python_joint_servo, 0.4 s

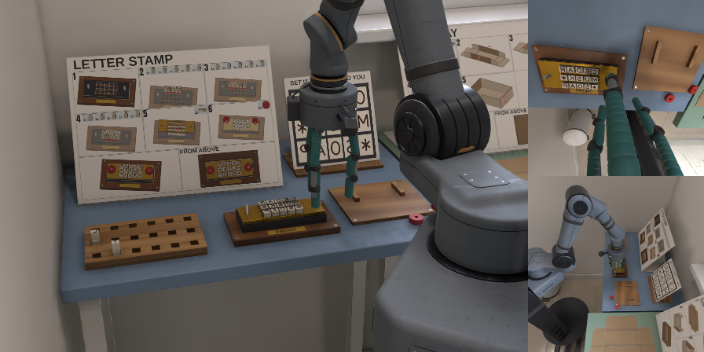R joints 49 -17 19 130 -9 35 -41, 397 -271 76, 1 -1 -100, -1 -100 1, 70. Torso joints 695. Base. Camera -56 813 658, 43 -80 -43, -89 -46 -2
arm.servo_j([0.861, -0.289, 0.328, 2.275, -0.157, 0.608, -0.714])
arm.gripper.move(0.070)
torso.move(0.695)
base.move(0.000, 0.000, 0.000)

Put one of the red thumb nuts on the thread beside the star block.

arm.servo_j([1.197, -0.364, 0.286, 2.370, -0.145, 0.554, -1.506])
arm.gripper.move(0.038)
